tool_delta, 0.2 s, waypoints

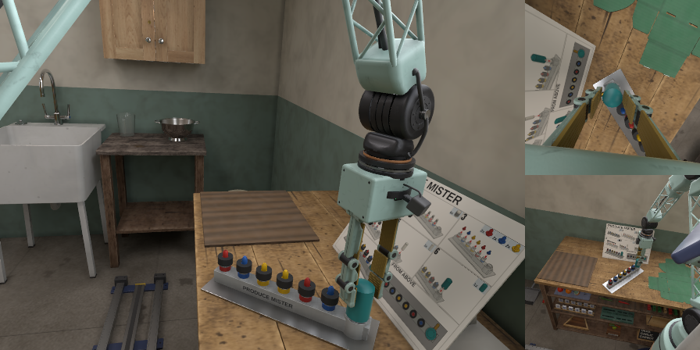R 216 405 546, 0 100 0, -91 0 -42, 54. Base. Camera 1374, 2 33 94, 100 -6 0

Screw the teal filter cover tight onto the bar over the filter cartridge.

R500500500499500459500 B500500500
